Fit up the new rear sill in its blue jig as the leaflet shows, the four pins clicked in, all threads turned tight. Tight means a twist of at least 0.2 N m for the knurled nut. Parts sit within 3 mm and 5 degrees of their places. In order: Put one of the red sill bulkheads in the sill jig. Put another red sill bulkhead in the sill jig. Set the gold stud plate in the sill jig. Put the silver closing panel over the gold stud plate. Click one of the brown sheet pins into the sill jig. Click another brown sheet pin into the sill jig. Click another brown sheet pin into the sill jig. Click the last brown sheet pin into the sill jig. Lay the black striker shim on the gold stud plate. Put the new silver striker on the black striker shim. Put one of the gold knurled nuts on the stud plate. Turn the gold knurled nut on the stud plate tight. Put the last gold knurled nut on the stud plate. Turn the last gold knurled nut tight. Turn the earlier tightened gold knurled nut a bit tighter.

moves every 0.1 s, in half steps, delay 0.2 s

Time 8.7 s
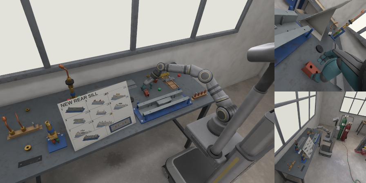C542 R536726500500600500406500465040t513513605i520565605m505565605e626666473

R502510501
hold
hold
hold
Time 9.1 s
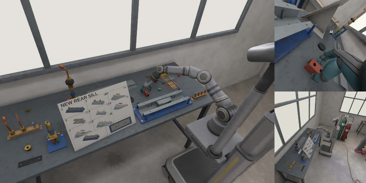C542 R536731501500600500406500465040t513513605i520565605m505565605e625668474

hold
hold
R501498498
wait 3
Rt500504499i500498500m500498500
Rt500506499i500495500m500496500
Rt500506500m500496500
Ri500496500m500496500
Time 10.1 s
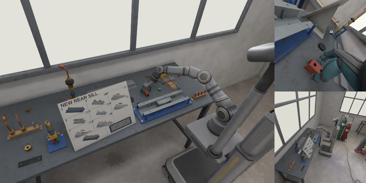C542 R535731500500600500406500465039t513513605i520565605m505565605e625668474

Rt500503500i500496500m500496500
Rt500504500i500496500m500496500
Rt500504500i500496500m500496500
Rt500504500i500496500m500496500
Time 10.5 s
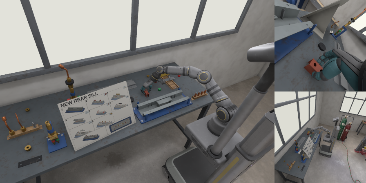C542 R535731500500600500406500465028t513519604i520560605m505560605e625668474

Rt500504500i500496500m500496500
Rt500499500i500501500m500496500
Rt500506498i500498499m500498499
Rt501513496i499495498m500496498
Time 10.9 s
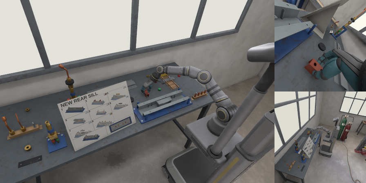C542 R535731500500600500406500465021t513522605i520556605m505556605e625668474

Rt502519494i499492498m500494497
Rt501517495
Ri499492498m499493497
hold
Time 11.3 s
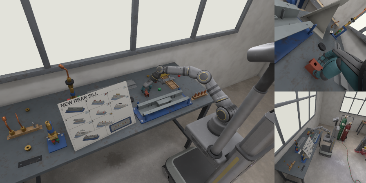C542 R535731500500600500406500465019t513524604i520556605m506555605e625668474

hold
R502476501
R502452501
R502420496
